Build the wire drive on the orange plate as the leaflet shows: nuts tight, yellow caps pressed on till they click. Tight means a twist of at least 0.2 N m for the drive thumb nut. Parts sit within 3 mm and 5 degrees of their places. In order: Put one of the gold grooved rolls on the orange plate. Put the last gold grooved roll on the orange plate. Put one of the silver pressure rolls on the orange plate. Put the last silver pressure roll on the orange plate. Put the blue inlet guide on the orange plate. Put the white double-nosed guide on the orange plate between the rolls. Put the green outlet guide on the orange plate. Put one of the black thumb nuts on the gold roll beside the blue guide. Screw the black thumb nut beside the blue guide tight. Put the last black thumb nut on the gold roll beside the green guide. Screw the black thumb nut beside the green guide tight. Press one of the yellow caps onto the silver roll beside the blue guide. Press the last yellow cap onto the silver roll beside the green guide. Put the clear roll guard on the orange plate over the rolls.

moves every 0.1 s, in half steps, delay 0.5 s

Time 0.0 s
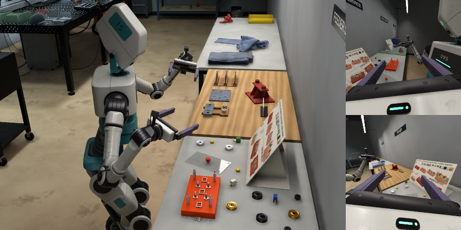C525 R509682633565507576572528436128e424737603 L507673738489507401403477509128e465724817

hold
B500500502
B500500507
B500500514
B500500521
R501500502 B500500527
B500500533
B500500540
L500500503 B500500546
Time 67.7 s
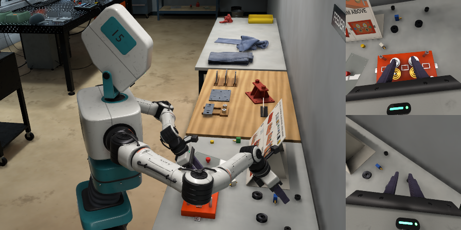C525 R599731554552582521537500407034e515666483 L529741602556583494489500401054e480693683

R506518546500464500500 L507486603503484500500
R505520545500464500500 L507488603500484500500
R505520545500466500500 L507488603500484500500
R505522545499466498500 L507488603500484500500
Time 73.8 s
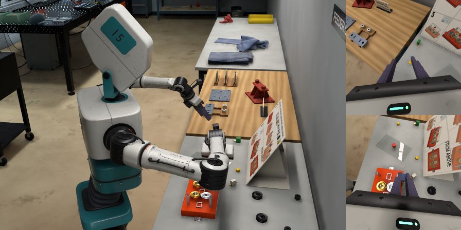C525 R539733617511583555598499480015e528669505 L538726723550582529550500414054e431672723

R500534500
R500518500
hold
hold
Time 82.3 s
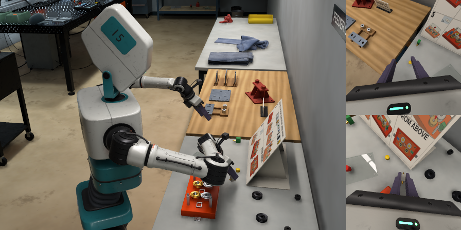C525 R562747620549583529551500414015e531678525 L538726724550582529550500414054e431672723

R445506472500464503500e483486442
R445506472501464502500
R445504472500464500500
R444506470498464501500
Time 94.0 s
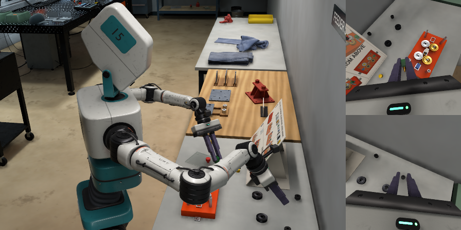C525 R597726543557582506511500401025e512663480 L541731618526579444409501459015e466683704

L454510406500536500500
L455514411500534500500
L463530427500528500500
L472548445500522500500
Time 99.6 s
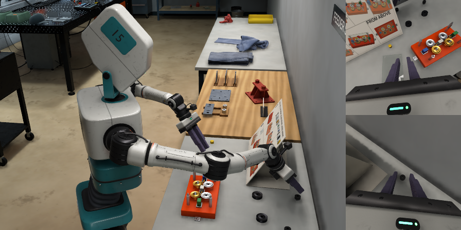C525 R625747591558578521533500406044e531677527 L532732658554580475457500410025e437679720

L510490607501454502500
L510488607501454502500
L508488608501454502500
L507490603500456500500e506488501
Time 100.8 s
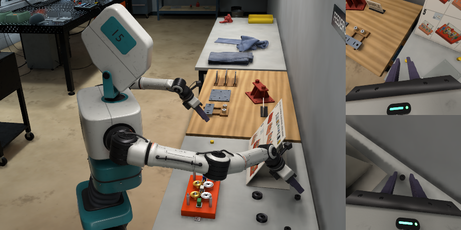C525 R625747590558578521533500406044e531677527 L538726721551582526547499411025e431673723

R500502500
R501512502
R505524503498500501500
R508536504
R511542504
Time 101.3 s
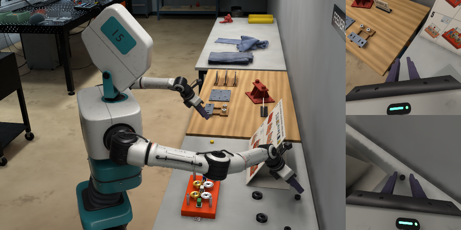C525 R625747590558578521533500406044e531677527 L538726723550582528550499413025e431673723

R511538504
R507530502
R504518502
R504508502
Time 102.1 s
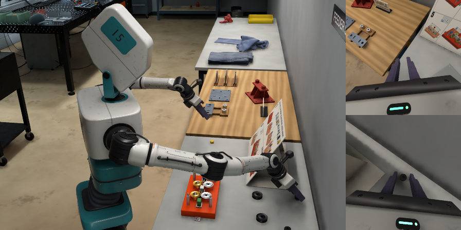C525 R627759592558579520533500406044e530683536 L538726723550582528550499413025e431673723

hold
R500500500500500500460
R500500500500500500460
R500500500500500500460
R500500500500500500469
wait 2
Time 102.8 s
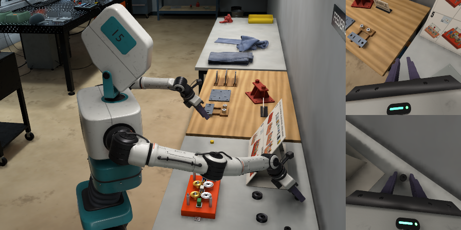C525 R628759592558579520533500406044e530683537 L538726723550582528550499413025e431673723

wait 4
R488482497500498500500
R473464495
R451458495500496500500
R427464504501492502500
R412474511500488503500
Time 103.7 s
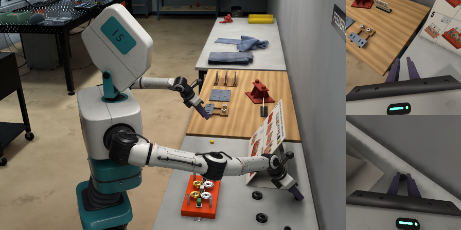C525 R628759592558579520533500406024e530683537 L538726723550582528550499413025e431673723

R402484518500486503500e492480441
R398488519500484500500e492484451
R398488519500484500500
R398488519500484503500
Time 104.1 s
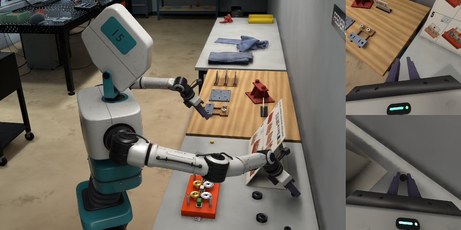C525 R619752591558578522536500407024e531678522 L538726723550582528550499413025e431673723

R396490520500484503500
R396490520500484503500
R396490520498484501500e494496482
R398488519500486500500e496496488
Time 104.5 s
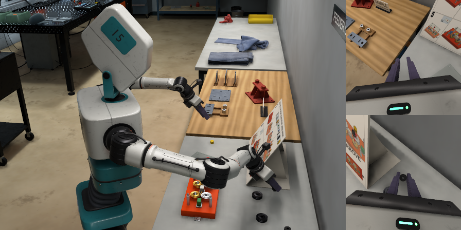C525 R598748595556578528546499411024e528675510 L538726723550582528550499413025e431673723

R399488521501486502500e497500492
R399490521500484503500e499504498
R398490519498484501500e501504502
R396488520500484500500e503506510
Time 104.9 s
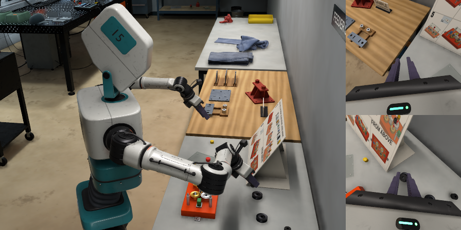C525 R575745599551579534556500417024e526674504 L538726723550582528550499413025e431673723

R398488519500484500500e505506516
R405490518498486501500
R417492517500488500500
R434498513501490502500
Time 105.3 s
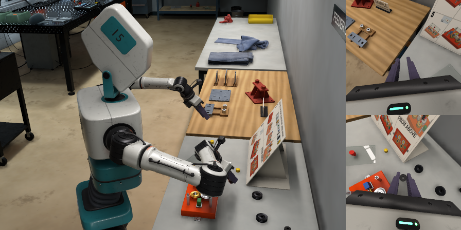C525 R552742603547579540565500424024e526675503 L538726723550582528550499413025e431674723

R453506509501492502500
R475510504
R491512502
R498508501498500501500
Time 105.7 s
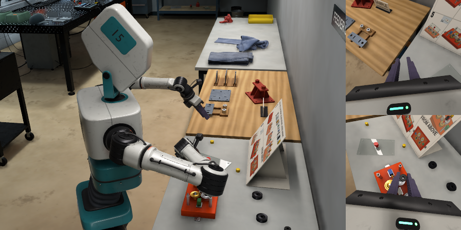C525 R530740607542579545573499432024e527677508 L538726723550582528550499413025e431673723

hold
hold
hold
hold
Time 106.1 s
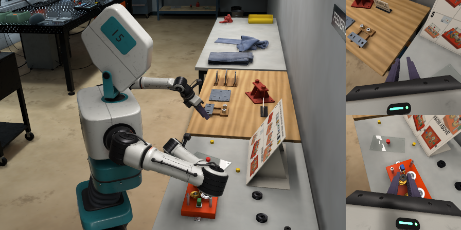C525 R521741609540579547576500435024e527680510 L538726723550582528550499413025e431674723

R501502502
R502506503502502499500
R501508504
R501508502
R500510500
R500510500
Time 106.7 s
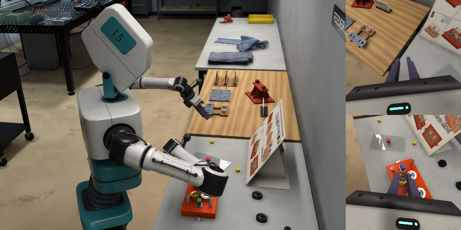C525 R522742609540579547576500435024e527680510 L538726723550582528550499413025e431674723

R500508500e501498504
R500508500
R500508500
R500510500
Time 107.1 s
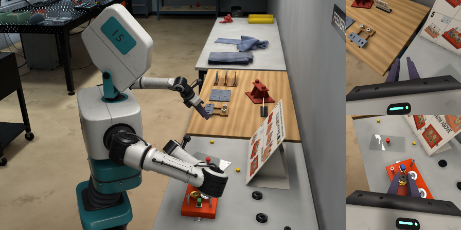C525 R522743610540579547576500435024e527682511 L538726723550582528550499413025e431674723

R500508500
hold
hold
R500500500
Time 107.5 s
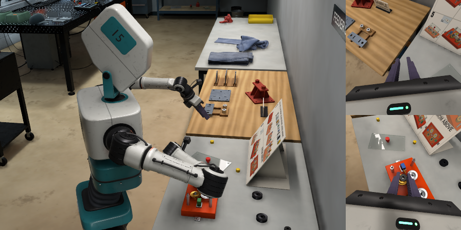C525 R522745610541579547576500435024e527682511 L538726723550582528550499413025e431674723

hold
hold
hold
R500500500500500500514
R500500500500500500510
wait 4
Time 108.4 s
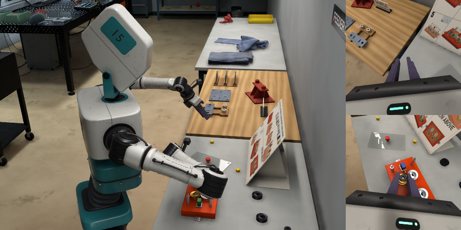C525 R522746610540579547576500435024e527683511 L538726723550582528550499413025e431674723

hold
hold
R502502499487500510500
R502504499476500519500
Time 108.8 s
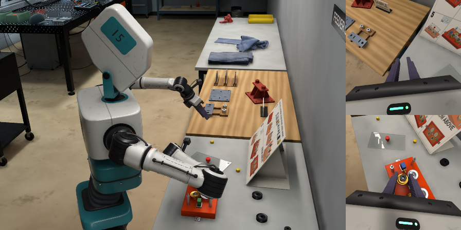C525 R522746610540579547576500435034e527683511 L538726723550582528550499413025e431674723

R500504500474500523500
R498504497473500524500
R496502498473500524500
R496502498474500523500
R498504497474500523500
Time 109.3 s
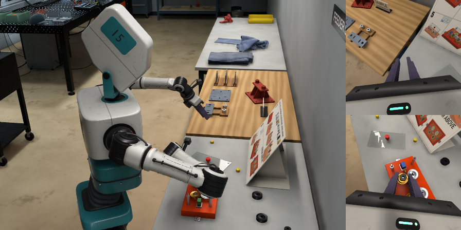C525 R522746609537583542576500435034e529680515 L538726723550582528550500413025e431674723

R498504497474500523500
R496504495474500523500e504486548
R496504495476500521500
R496504498486500511500
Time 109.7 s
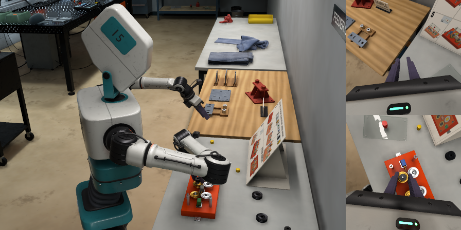C525 R521747609519596521576500435034e531675524 L538726723550582528550499413025e431674723

R498502501495500504500
hold
R502500499
R500500500502494499500
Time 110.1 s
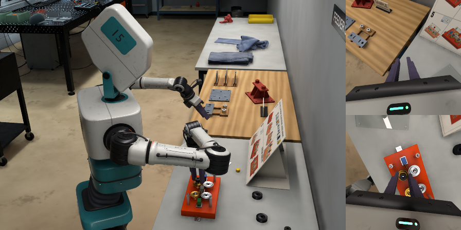C525 R521748608503600504576500435034e532672534 L538726723550582528550500413025e431673723

R500500500500458500500
R502500499500420500500
R500500500500406500500
R500500500500404500500
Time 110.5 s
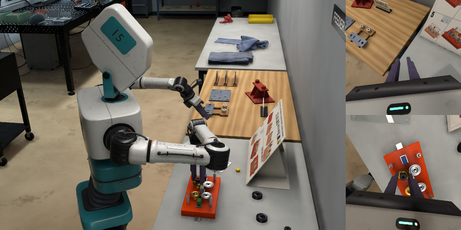C525 R520748608500600499576500435034e532672535 L538726723550582528550499413025e431673723

R500500500501402502500
R500500500501402502500
R500500500500402500500
R500500500500402500500
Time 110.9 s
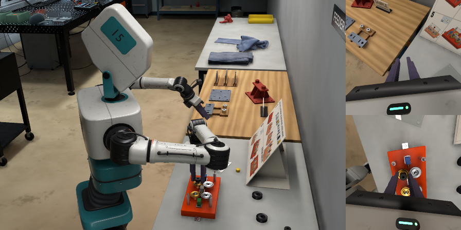C525 R521749608500600500596500471034e532671535 L538726723550582528550499413025e431673723

R500500500500402500500
R500500500500402500500
R500500500500402500500
R499500498500402500500
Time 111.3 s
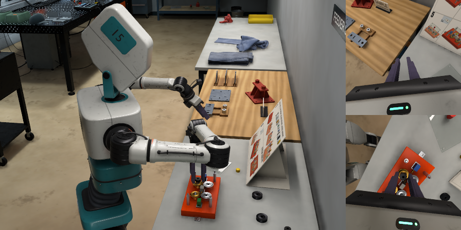C525 R521749608500600500590500544034e533669535 L538726723550582528550499413025e431673723

R499500498498402501500
R500500500498404501500
R501500502500404500500e501486502
R501500502500402500500
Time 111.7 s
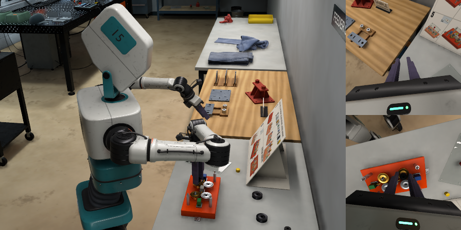C525 R521749608500600500535500594034e533668535 L538726723550582528550499413025e431673723

R500500500500402500500
R500498500500402500500
R500500500500402500500
R498500501500410500500
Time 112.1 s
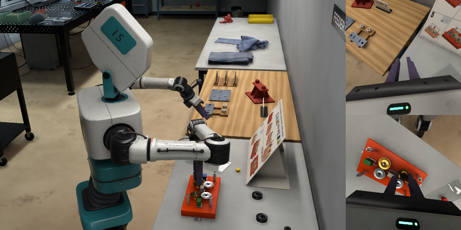C525 R520749608500600499461500592034e533666536 L538726723550582528550499413025e431674723

R500500500500444500500
hold
hold
hold
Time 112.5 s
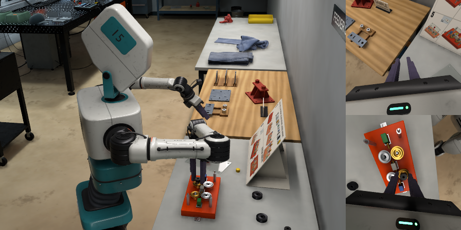C525 R521748608500600500408500540034e533665536 L538726723550582528550499413025e431674723

R500500500500500500466
hold
hold
hold
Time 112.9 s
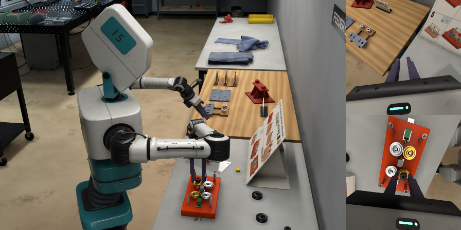C525 R521748608500600500400500507034e533664536 L538726723550582528550499413025e431674723

hold
hold
R500500500500524500500
R500500500500568500500
R500500500500596500500
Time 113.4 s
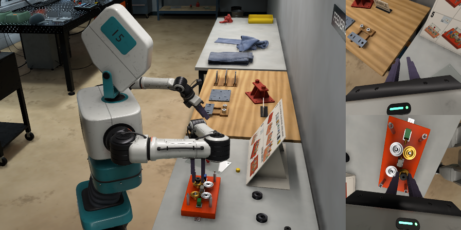C525 R520748608500600500400500507024e533665536 L538726723550582528550499413025e431674723

R500500500500604500500
R500500500500606500500
R500500500500604500500e500500500
R502500499500604500500
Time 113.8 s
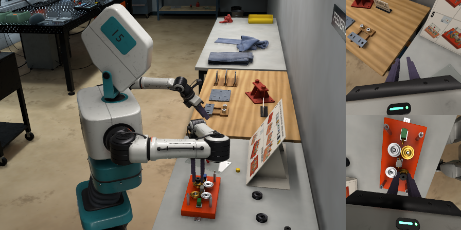C525 R520748608500600500408500540024e533665536 L538726723550582528550499413025e431674723

R502500499500606500500
R502500499499606498500
R502500499499604498500
R502500499500604500500
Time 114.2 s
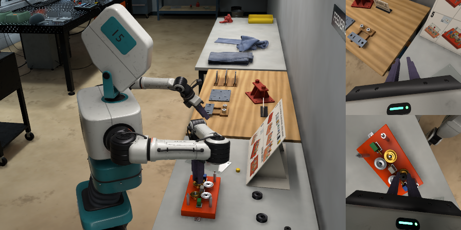C525 R520748608500600500457500590024e533666536 L538726723550582528550499413025e431674723

R502500499500606500500
R502500499499606498500
R502500499499604498500
R502500499500604500500e500500500
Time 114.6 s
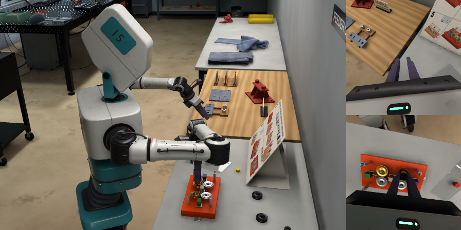C525 R520749608500600500535500594024e533668535 L538726723550582528550499413025e431674723

R502500499500606500500
R502500499499606498500
R500500497499604498500
R500498497500604500500
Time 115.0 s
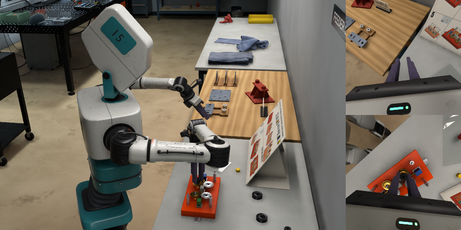C525 R520749608500600500592500539024e533670535 L538726723550582528550499413025e431674723

R500498497500606500500
R499498498499606498500
R500498500497604500500
R500498500498604501500
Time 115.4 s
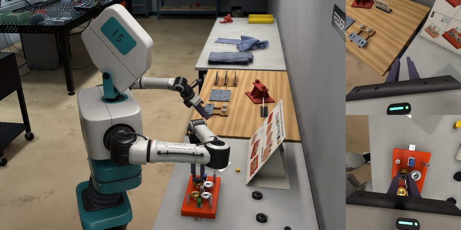C525 R520749608500600500592500460024e532671535 L538726723550582528550499413025e431674723

R499498498500606500500
R499498498499606498500
R500498500500604500500
R500498500500604500500e498506501
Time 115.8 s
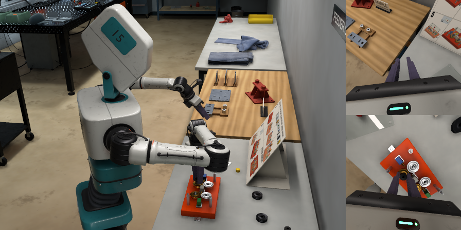C525 R520749608500600500534500406024e532674534 L538726723550582528550499413025e431674723

R500498500500604500500
R500498500500580500500
R500498500500538500500
R500498500500510500500
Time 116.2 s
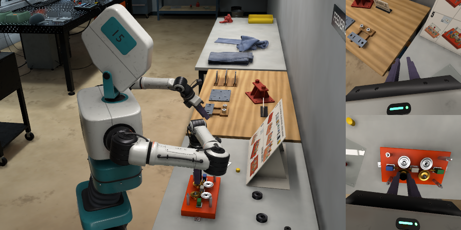C525 R520749608500600500455500411024e531677534 L538726724550582528550499413025e431674723

hold
hold
hold
hold
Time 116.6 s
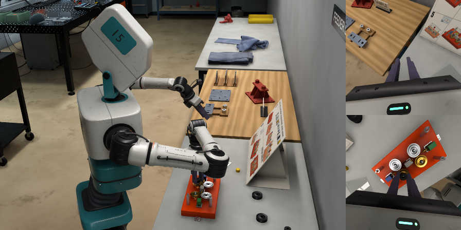C525 R520749608500600500414500449024e531679534 L538726724550582528550499413025e431674723

R500496500
hold
hold
R500496500500500500514
R500496500500500500510
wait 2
R499502498498476501500
R500502500500432500500
R500500500500404500500
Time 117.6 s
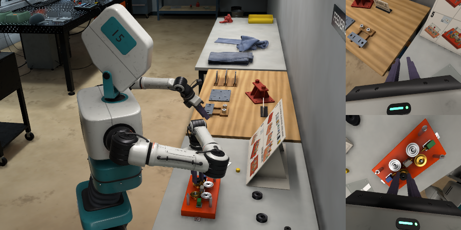C525 R520749608500600500414500450026e531679534 L538726723550582528550499413025e431674723

R499500498500396500500
R500500500500396500500
R500500500500396500500
R500500500500396500500
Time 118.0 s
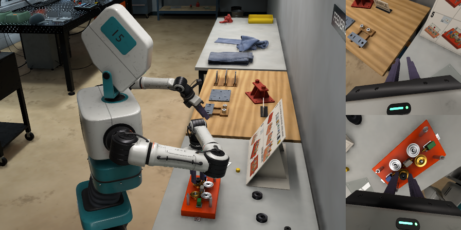C525 R520748608500600500422500437034e531678534 L538726723550582528550499413025e431674723

R500500500500394500500
R500500500500394500500
R500500500500396500500e503482500
R500500500501396502500
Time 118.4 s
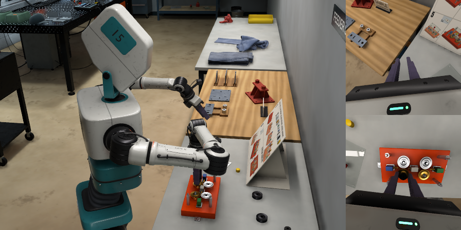C525 R521748608500600500490500400034e532675534 L538726723550582528550499413025e431674723

R500500500501396502500
R500500500500396500500
R500500500500396500500
R500500500498394501500
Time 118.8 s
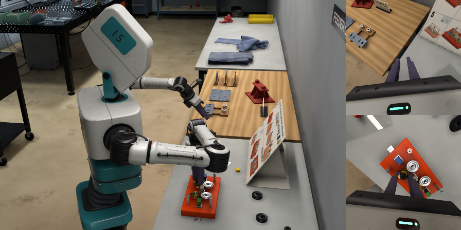C525 R520748608500600500573499432034e532672535 L538726723550582528550499413025e431674723

R500500500500394500500
R500500500500396500500
R500500500500396500500
R500500500500396500500
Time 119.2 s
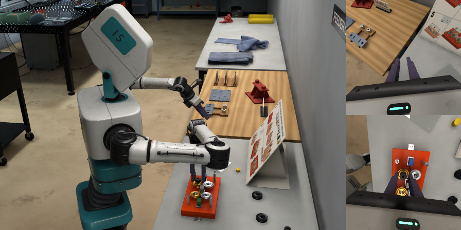C525 R520748608500600500600500505034e533670535 L538726723550582528550499413025e431674723

R500500500500396500500
R500500500498396501500
R500500500498396501500
R500500500500394500500e501484502
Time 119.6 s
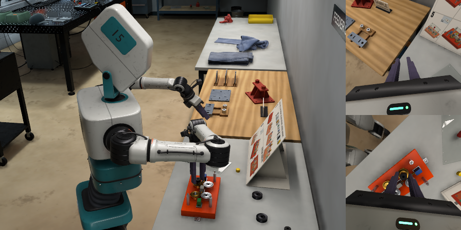C525 R521748608500600500572500569034e533669535 L538726723550582528550499413025e431674723

R500500500500394500500
R500500500500396500500
R500500500500396500500
R500500500498396501500
